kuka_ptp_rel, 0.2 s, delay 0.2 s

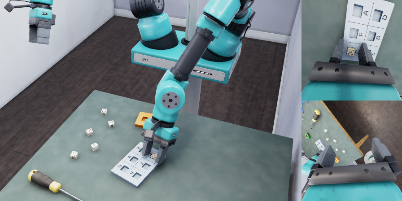R joints 2 16 113 -31 23 -126, 618 -354 249, 50 9 -86, -47 -81 -36, 94. L joints -6 51 99 -72 16 -122, 765 141 31, 43 -9 -90, -20 -98 0, 40. Camera 1419 416 778, -73 -32 -61, -40 92 0

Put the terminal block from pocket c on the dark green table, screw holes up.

L: GRIP(0.0)
